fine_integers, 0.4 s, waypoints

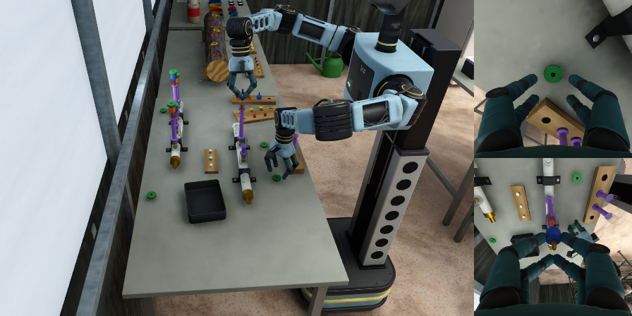R 506 -32 278, -6 25 -97, -100 0 6, 17, tips 19 -16 130, 19 17 131, -19 5 126, -19 -5 126. L 374 91 38, 0 0 -100, 71 -71 0, 45, tips 18 31 131, 19 -31 131, -19 -31 131, -19 30 131. Base. Camera 637 1142 904, -8 -79 -61, -100 8 2
50573,-3211,27811,-21074,21196,3266,1681,1890,-1554,12979,1857,1747,13070,-1857,545,12643,-1857,-459,12616,37388,9134,3763,29024,12021,17,4543,1838,3078,13138,1857,-3085,13098,-1857,-3079,13107,-1857,3038,13135,0,0,0

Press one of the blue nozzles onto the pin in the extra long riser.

50634,-3249,26475,-21076,21199,3263,199,1790,546,12079,1957,-2052,10669,-1857,-1661,11238,-1857,1643,11215,37391,9137,3769,29021,12021,17,4546,1839,3098,13140,1857,-3075,13089,-1857,-3113,13111,-1857,3073,13140,-1,-33,-1
